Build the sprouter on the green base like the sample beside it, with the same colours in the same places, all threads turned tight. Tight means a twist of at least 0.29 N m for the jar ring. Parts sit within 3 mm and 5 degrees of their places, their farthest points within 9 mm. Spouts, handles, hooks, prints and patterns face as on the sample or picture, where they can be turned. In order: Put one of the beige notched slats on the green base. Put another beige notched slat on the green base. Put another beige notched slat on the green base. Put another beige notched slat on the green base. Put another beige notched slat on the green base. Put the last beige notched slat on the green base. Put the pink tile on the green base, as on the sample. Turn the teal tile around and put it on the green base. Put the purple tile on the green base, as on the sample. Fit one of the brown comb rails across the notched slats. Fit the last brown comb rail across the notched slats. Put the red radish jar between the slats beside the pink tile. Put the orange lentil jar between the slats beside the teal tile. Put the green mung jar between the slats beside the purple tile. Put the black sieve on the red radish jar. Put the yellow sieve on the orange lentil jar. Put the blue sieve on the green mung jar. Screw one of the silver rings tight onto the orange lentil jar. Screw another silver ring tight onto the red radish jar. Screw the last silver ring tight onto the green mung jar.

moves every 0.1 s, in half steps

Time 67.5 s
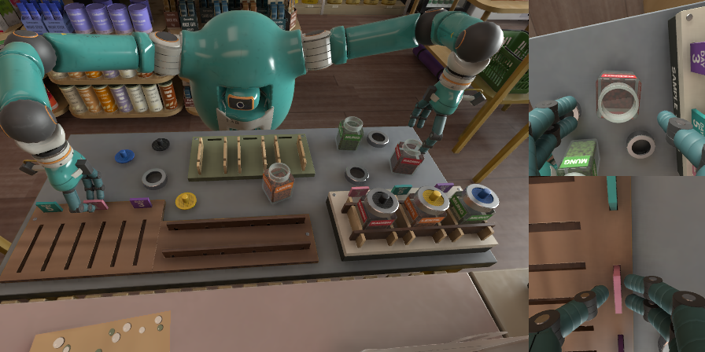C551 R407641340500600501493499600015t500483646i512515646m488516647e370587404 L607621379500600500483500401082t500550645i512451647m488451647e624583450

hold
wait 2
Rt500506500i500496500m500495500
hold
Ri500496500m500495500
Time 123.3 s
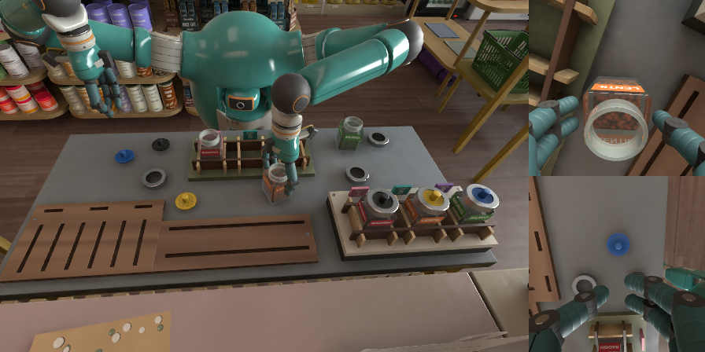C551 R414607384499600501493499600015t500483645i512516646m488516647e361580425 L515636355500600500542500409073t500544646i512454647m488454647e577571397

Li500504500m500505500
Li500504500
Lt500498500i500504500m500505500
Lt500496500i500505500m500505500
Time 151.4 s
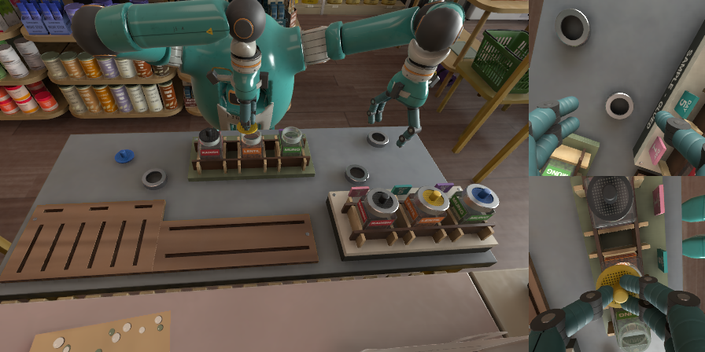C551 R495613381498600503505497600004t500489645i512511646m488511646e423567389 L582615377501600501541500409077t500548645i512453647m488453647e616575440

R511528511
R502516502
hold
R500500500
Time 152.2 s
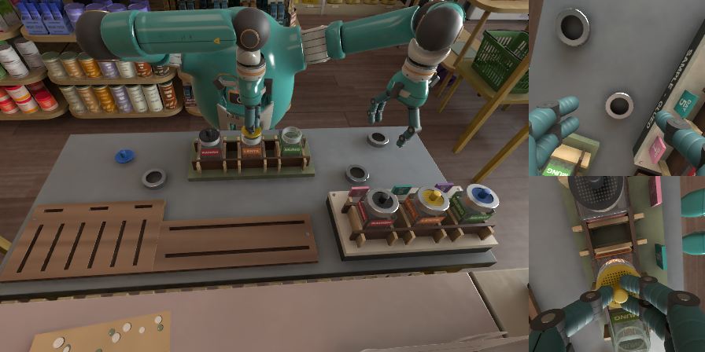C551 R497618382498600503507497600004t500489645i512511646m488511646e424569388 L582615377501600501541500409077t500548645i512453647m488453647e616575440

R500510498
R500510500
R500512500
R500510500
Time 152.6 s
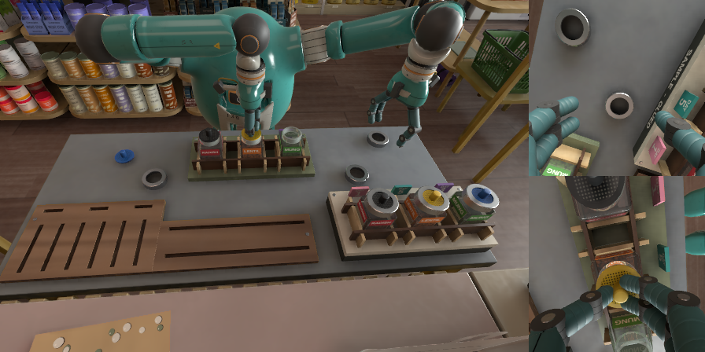C551 R497620382498600503507497600004t500489645i512511646m488511646e424570388 L582614377501600501541500409077t500548645i512453647m488453647e616575440

hold
Rt500508497i500492498
Ri500492497m500493497
hold
Rt500504499i500496499m500497499
Rt500500499i500501500m500500501
Rt500498500i500502500m500502500
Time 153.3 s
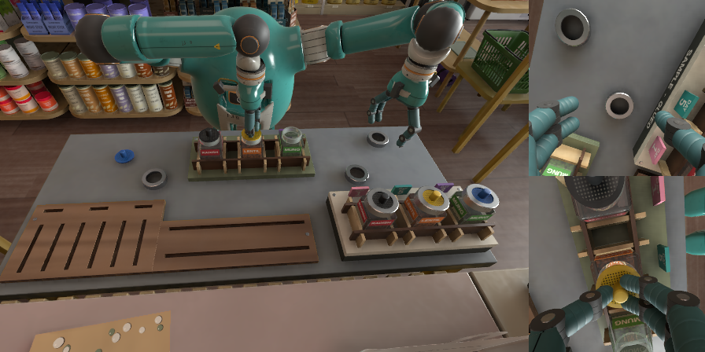C551 R497620382498600503507497600006t500488645i512512647m488511647e424570388 L582615377501600501541500409077t500548645i512453647m488453647e616575440

Rt500497500i500503500m500503500
Rt500496500i500504500m500504500
Rt500491500i500509500m500509500
Rt500487501i500510500m500510500
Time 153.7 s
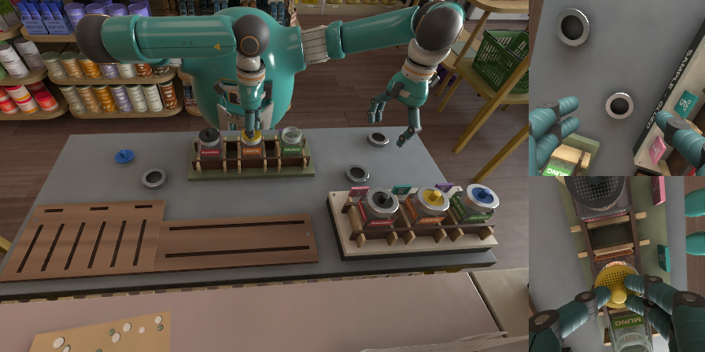C551 R497621382498600503507497600017t500483644i512517646m488517646e424570388 L582615377501600501541500409077t500548645i512453647m488453647e616575440

Rt500487501i500507500
Rt500489501
hold
R500486500t500501500
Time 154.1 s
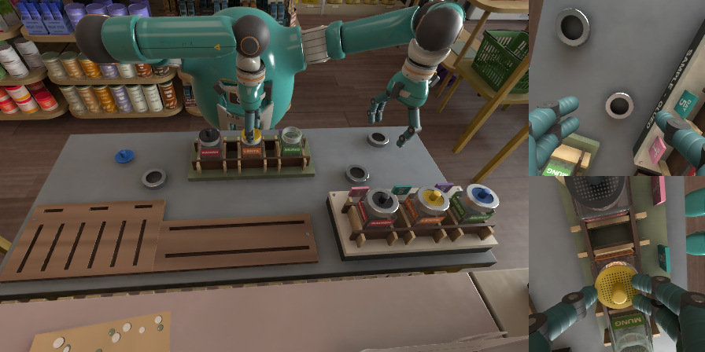C551 R497620382498600503507497600034t500471645i512523646m488523646e424570388 L582615377501600501541500409077t500548645i512453647m488453647e616575440

R500462500t500504500
R480450501
R446450501500498500500e457476521
R418468501500496500500
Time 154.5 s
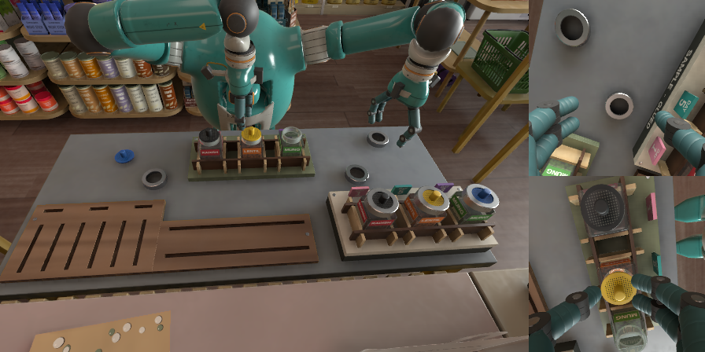C551 R489610382498600503506497600030t500475645i512523646m488523646e419566390 L582615377500600501541500409077t500548645i512453647m488453647e616575440

R402498504500496500500
R398518502500496500500
R398526502500496500500e404520532
R398528502498496500500
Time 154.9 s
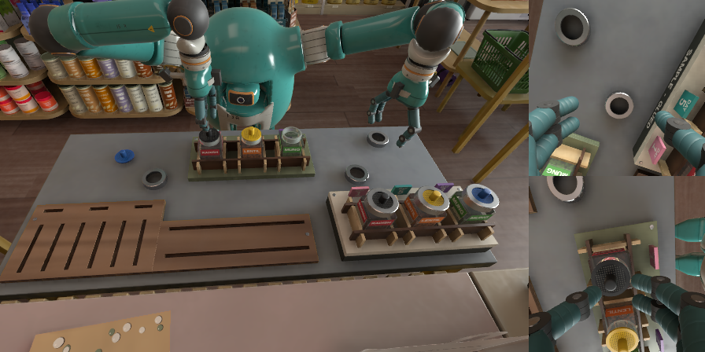C551 R467614383499600503503497600030t500476645i512523646m488523646e398570396 L582615377500600501540500409077t500548645i512453647m488453647e616575440

R396526504498494502500
R396526502500494502500
R398528502500496500500
R398528502498496500500e422522569
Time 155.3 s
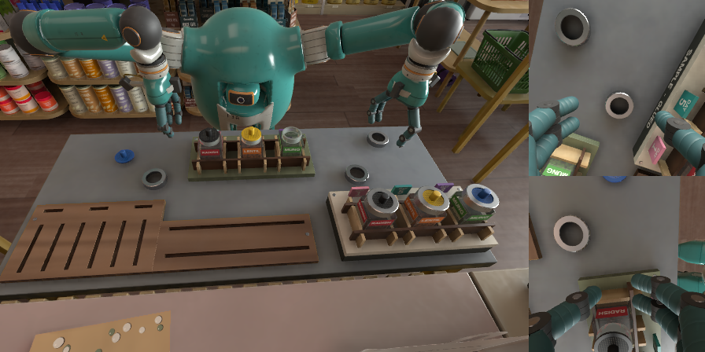C551 R444620383499600502499498600030t500476645i512523646m488523646e379577406 L582614377500600501541500409077t500548645i512453647m488453647e616575440

R396528502498496502500
R396526502500494502500
R396528502500494500500
R398532502498496500500
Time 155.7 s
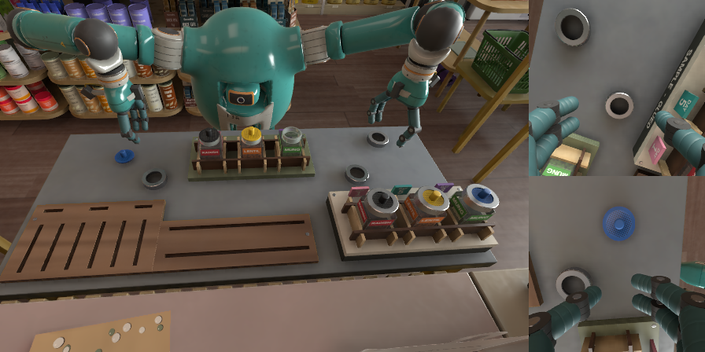C551 R422627384499600502495498600030t500476645i512523646m488523646e364582424 L582615377500600501541500409077t500548645i512453647m488453647e616575440

R402538504498496502500
R422544503
R456546501
R482536499
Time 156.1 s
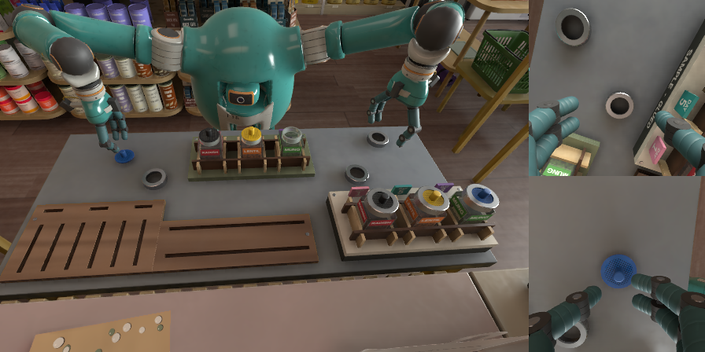C551 R408636384499600502493498600030t500476645i512523646m488523646e357585437 L582614377500600501541500409077t500548645i512453647m488453647e616575440

R496518500
R500504500498498500500
hold
R500500500500500500500
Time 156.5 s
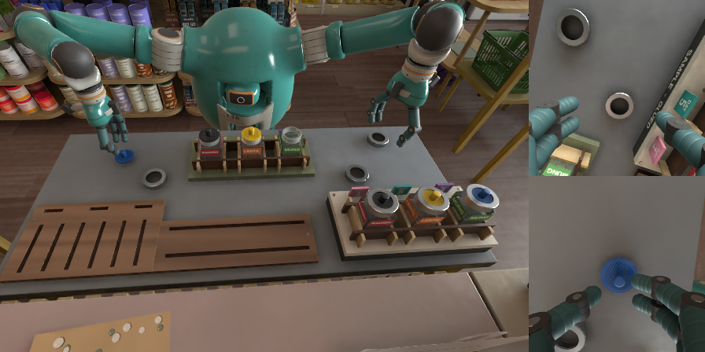C551 R408637384499600501492499600030t500476645i512523646m488523646e357585438 L582614377501600501541500409077t500548645i512453647m488453647e616575440

R502510500
R502526500
R500536500
R500538500
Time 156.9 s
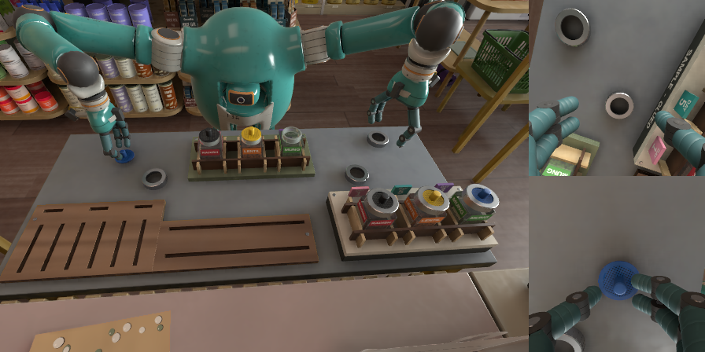C551 R408643384499600501493499600030t500476645i512523646m488523646e357586438 L582615377501600501541500409077t500548645i512453647m488453647e616575440

R500528502
R500512500
hold
R500500500
hold
Rt500508500i500492500m500492500
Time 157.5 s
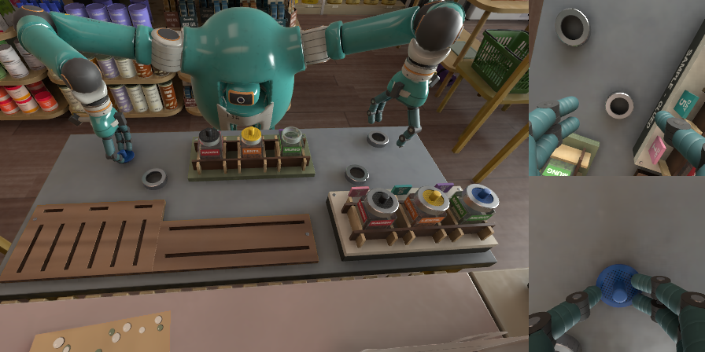C551 R408646384499600501492499600030t500476645i512523646m488523646e357586438 L582614377501600501541500409077t500548645i512453647m488453647e616575440

Rt500511500i500489500m500489500
Rt500511500i500489500m500489500
Rt500503499i500498499m500498499
Rt500502500i500498500m500498500
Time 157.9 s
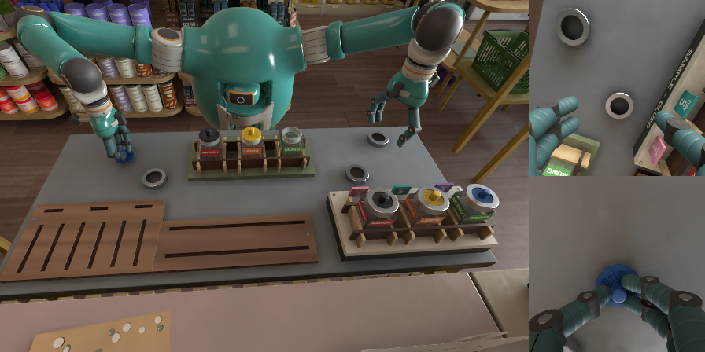C551 R408646384499600501493499600010t500486645i512513646m488513646e357586438 L582615377501600501541500409077t500548645i512453647m488453647e616575440

Rt500502499i500498499m500498499
Rt500506498i500495499m500495499
Rt500509497i500492498m500493498
R500486500t500505498i500495498m500496499
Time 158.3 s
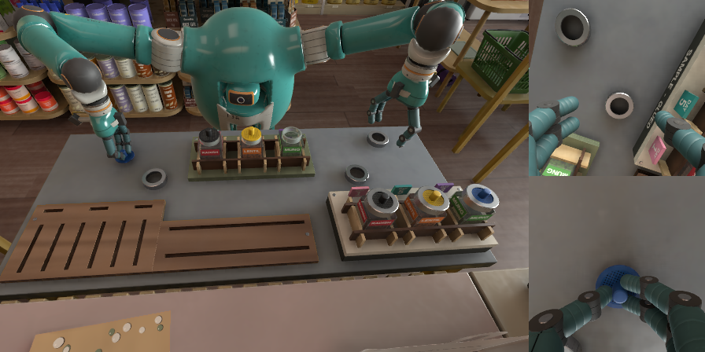C551 R408646384499600501493499600006t500488644i512511646m488511646e357586438 L582615377501600501541500409077t500548645i512453647m488453647e616575440

R502462500t500505498
R510436499i500495498m500496499
R522416501500498500500t500505498
R540408500502494500500
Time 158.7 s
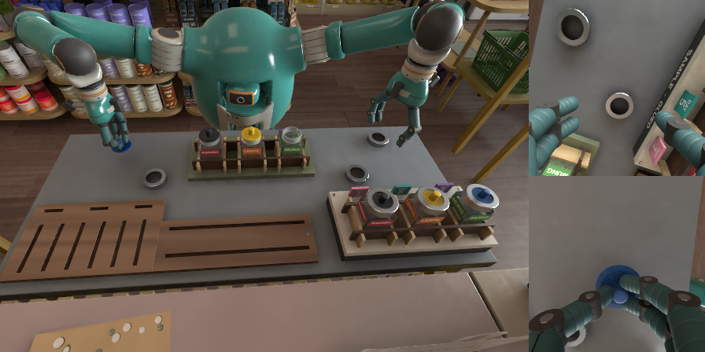C551 R410633384499600501492499600005t500488644i512511646m488511646e358585436 L582614377501600501541500409077t500548645i512453647m488453647e616575440

R558414500502492500500t500506498i500494498m500495498e527476446
R574428499502490500500t500507497
R588440501500488500500t500508497i500493498m500494498
R596456500502488500500
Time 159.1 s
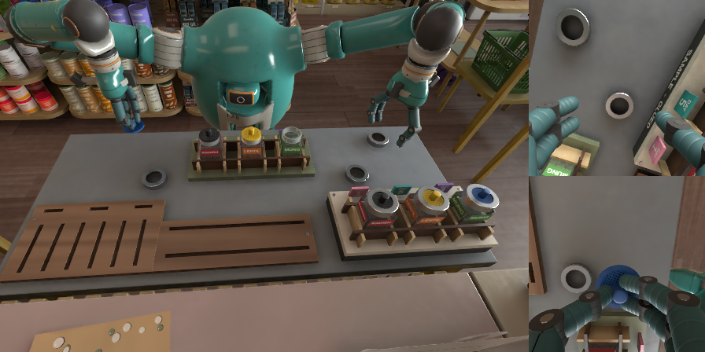C551 R425616385498600501485499599005t500489644i512511646m488510646e366579422 L582615377501600501541500409077t500548645i512453647m488453647e616575440

R602466500502486500500
R604474500502486500500e570470430
R606482501500486500500e574466439
R606488501500486500500
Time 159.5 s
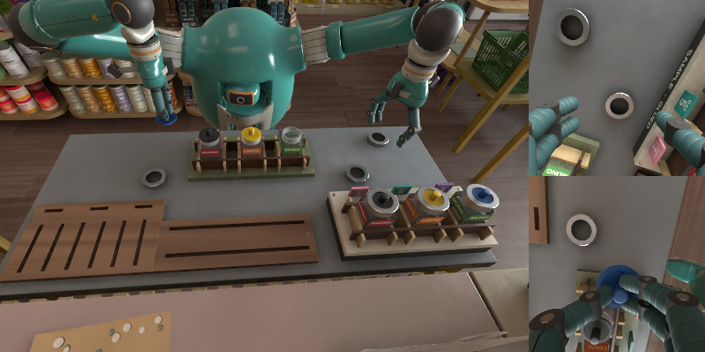C551 R448610385497600502474498597004t500489644i512511646m488510646e381573406 L582615377501600501541500409077t500548645i512453647m488453647e616575440

R606494499502486500500
R606498499502486498500
R606502499500486498500e590482458
R606502499500486500500
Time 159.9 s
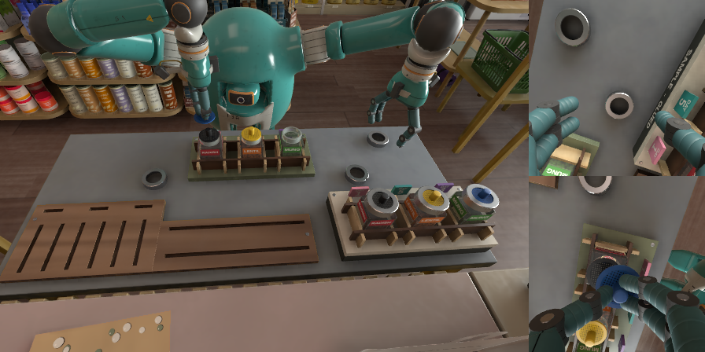C551 R471610385497600502464497593004t500489644i512511646m488510646e401569395 L582614377501600501541500409077t500548645i512453647m488453647e616575440

R606502499500486500500
R606502499500486498500
R606502499500486498500e599492484
R604502500500486500500e600494492
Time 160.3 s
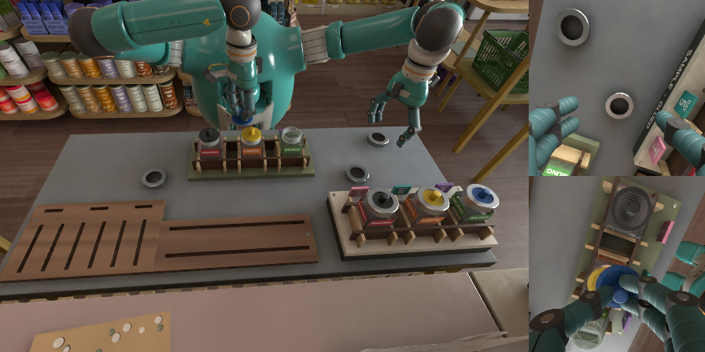C551 R494610385496600503454496589004t500489644i512511646m488510646e423567389 L582615377501600501541500409077t500548645i512453647m488453647e616575440

R604502500500486500500t500508497i500492497m500493497e604498498
R604508500500486500500e602506502
R602512500500486498500e601508508
R582524501500490498500e579514507
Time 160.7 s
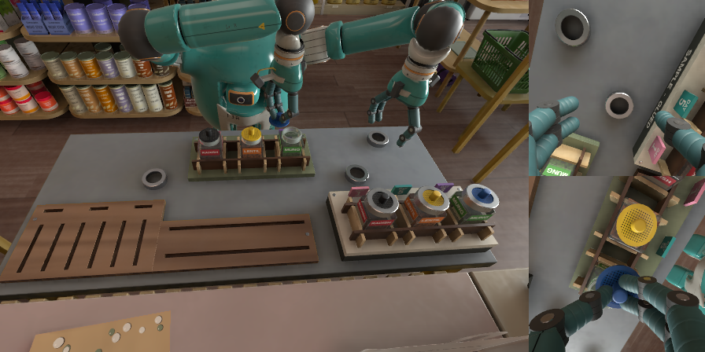C551 R517611385496600503445495583004t500489645i512510646m488510646e447568390 L582614377501600501541500409077t500548645i512453647m488453647e616575440

R548538499498494500500e542522499
R518532499e516512497
R504516498
R500504500
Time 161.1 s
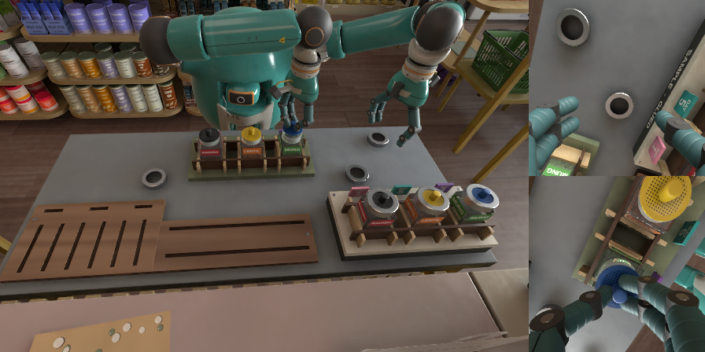C551 R524617385495600502443496582004t500489645i512510646m488510646e453571390 L582614377501600501541500409077t500548645i512453647m488453647e616575440

hold
hold
R498500500500506500500
R498504500500510500500
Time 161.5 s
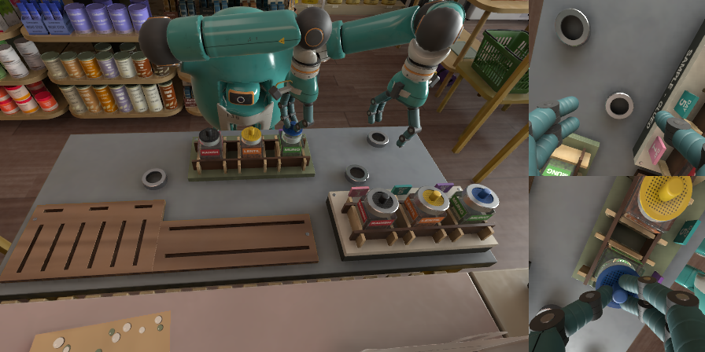C551 R524618385496600502444496583004t500489645i512510646m488510646e453571390 L582615377501600501541500409077t500548645i512453647m488453647e616575440

R500508500500508500500
R500510500
R500512502
R500512500
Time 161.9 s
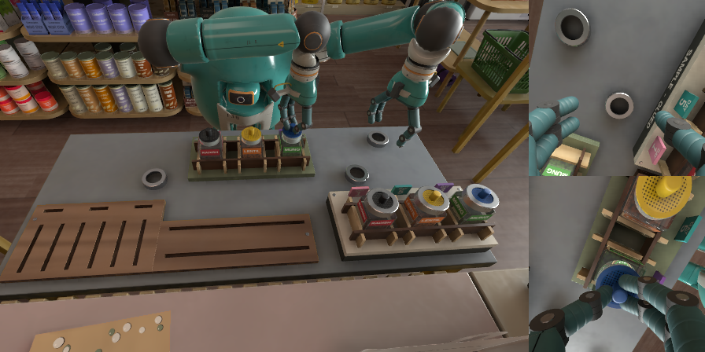C551 R524620385496600502447496585004t500489645i512510646m488510646e452572389 L582615377501600501541500409077t500548645i512453647m488453647e616575440

hold
R500502500
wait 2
Rt500504499i500496499m500497499
Rt500499500i500499500m500499500
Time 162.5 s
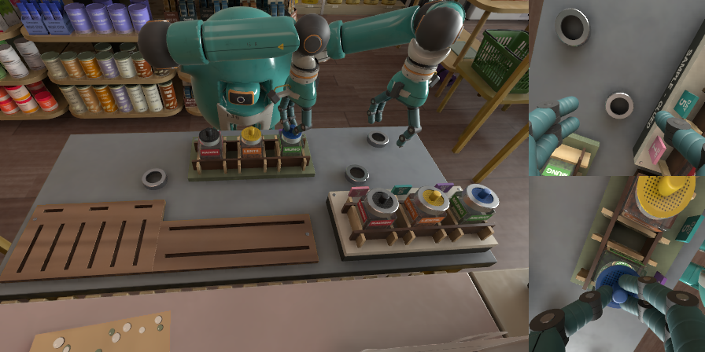C551 R524620385496600502447496585004t500489645i512510646m488510646e452572389 L582614377501600501541500409077t500548645i512453647m488453647e616575440

Rt500498500i500502500m500502500
Rt500497500i500503500m500503500
Rt500497500i500504500m500504500
Rt500491500i500509500m500509500
Rt500481500i500517500m500517500
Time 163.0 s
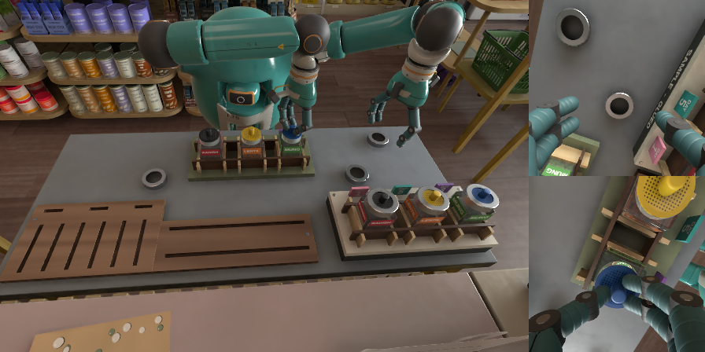C551 R524620385496600502447496585013t500484645i512515646m488514646e452572389 L582615377501600501541500409077t500548645i512453647m488453647e616575440

Rt500469500i500523500m500524501
Rt500461498i500527500m500527501
Rt500477499i500520500m500521500
Rt500493500
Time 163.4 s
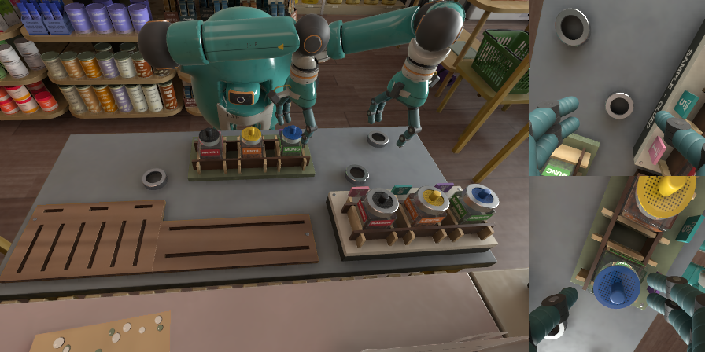C551 R524621385496600502447496585077t500448644i512542647m488542647e452572389 L582615377501600501541500409077t500548645i512453647m488453647e616575440

Rt500504502
Rt500505501m500502500
hold
R500486500t500501500i500501500 L496504496
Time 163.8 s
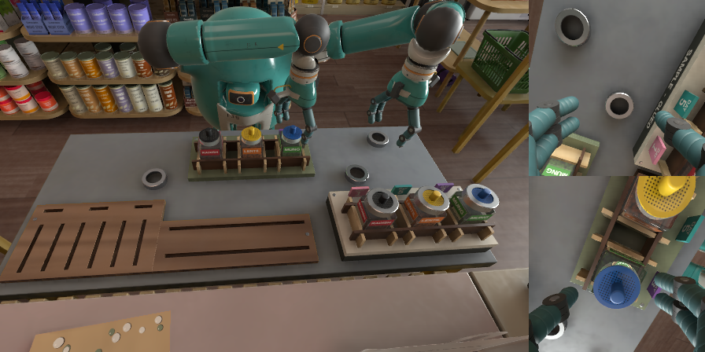C551 R524621385496600502447496585078t500452645i512546647m488547646e452572389 L582614377501600501541500409077t500548645i512453647m488453647e616575440

R500464500 L488510493
R482448497 L479530485
R451444491500502500500e456474505 L471560480
R425456483500504498500e430476498 L464580476
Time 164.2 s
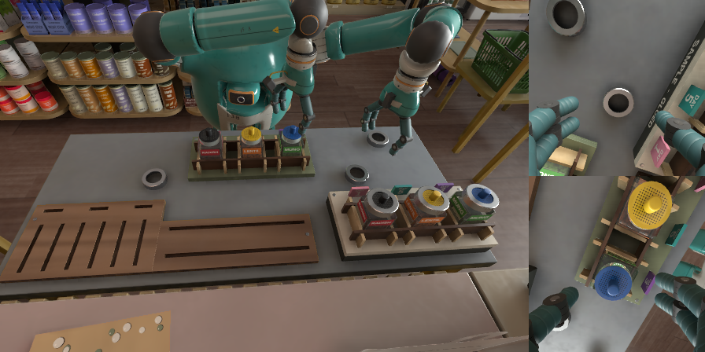C551 R519611384496600502448496585078t500452645i512547647m488547647e448568390 L578622374500600501540500409077t500548645i512453647m488453647e615576437

R406480478500504498500e409492492 L464584476500498500500
R398500478500504500500e403504490 L473574480
R396512478500504500500e401510494 L485562489
R400510478498504500500 L494536494
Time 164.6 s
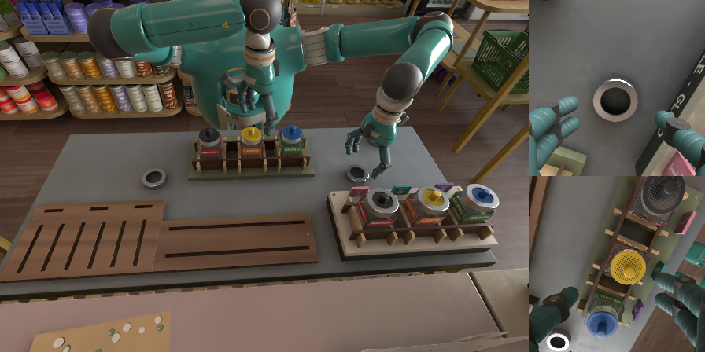C551 R498609379497600502450497587078t500452645i512547647m488547647e427568388 L572638370501600501541501409077t500548645i512453647m488453647e614579432

R398514476500504500500 L498516500
R398512476500504500500
R396512476500504500500e411516520
R398514478500504500500e412514527 L500500500
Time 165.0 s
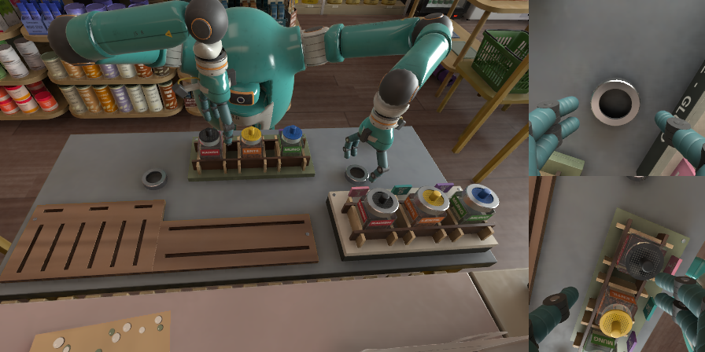C551 R476612374498600501453498588078t500452645i512547647m488547647e406572391 L572640370500600501541501409077t500548645i512453647m488453647e614580431

R398516478500506500500e420518529
R400520478e422522533
R400528478498504502500e424524537
R404536478498504502500e430524538
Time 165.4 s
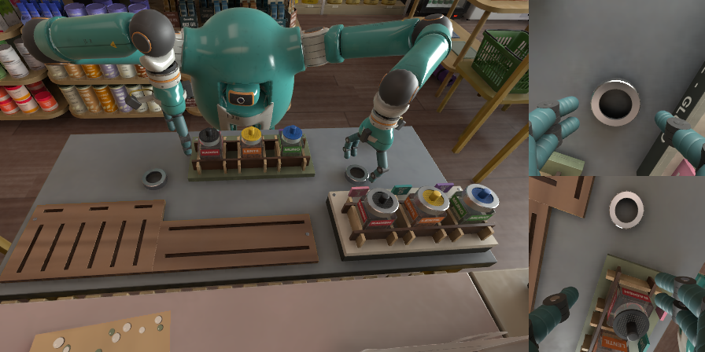C551 R454616369498600501456498590078t500452645i512547647m488547647e388577398 L572640370500600501541500409077t500548645i512453647m488453647e614580431

R409548480500504500500
R421564483500504500500
R437578486
R457576491
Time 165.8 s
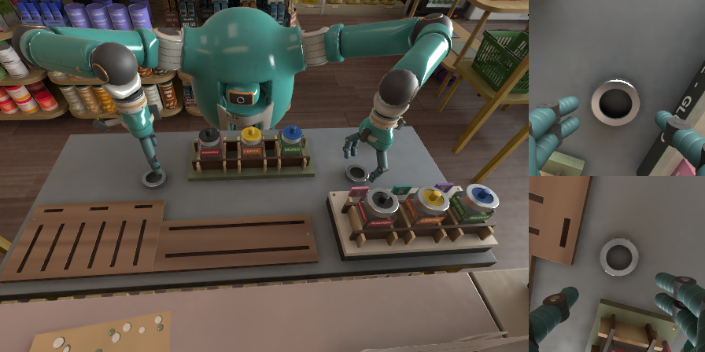C551 R436630365499600501458498591078t500452645i512547647m488547647e376584405 L572640370500600501541501409077t500548645i512453647m488453647e614580431

R480564495498502500500
R494542498
hold
R500502500
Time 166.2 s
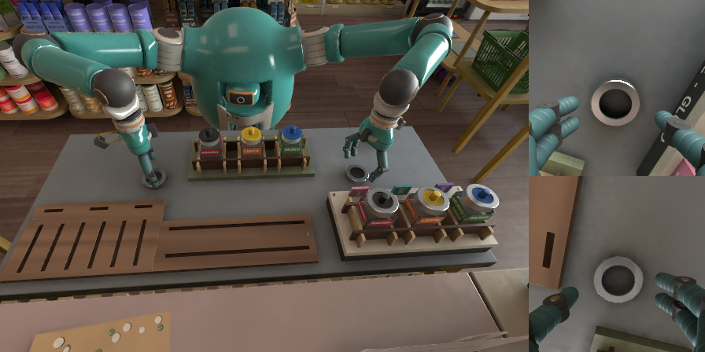C551 R434640365499600501459499591078t500452645i512547647m488547647e373588407 L572640370500600501541500409077t500548645i512453647m488453647e614580431

R500500500
hold
L500510500
L500526500
L500536500
